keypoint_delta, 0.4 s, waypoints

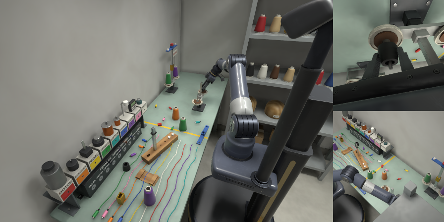R 288 681 1323, -50 87 7, -14 0 -99, 39. Base. Camera 830, -1 57 82, 100 2 0

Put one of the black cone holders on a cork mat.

R500510500499500490502500509
